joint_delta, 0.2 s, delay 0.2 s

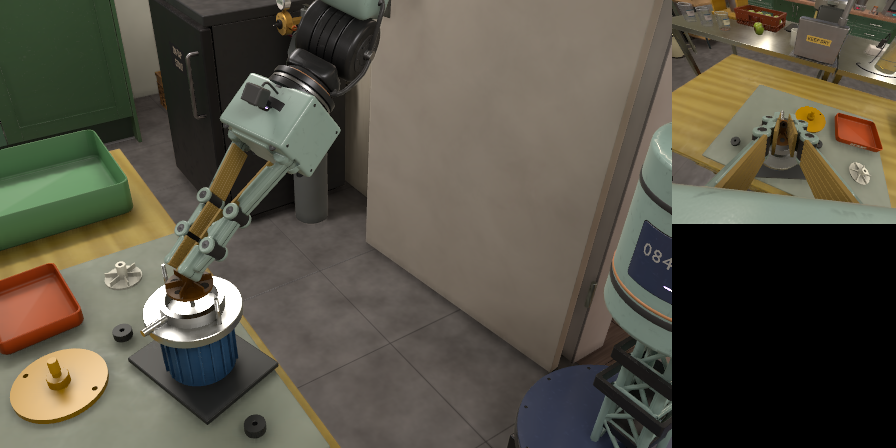R joints 27 40 122 126 40 19, 864 -221 201, 77 19 -61, 25 -97 0, 14. Torso joints 162. Camera 1039 391 671, -44 -70 -57, -84 54 0

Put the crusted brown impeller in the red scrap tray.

R501485496480490525486
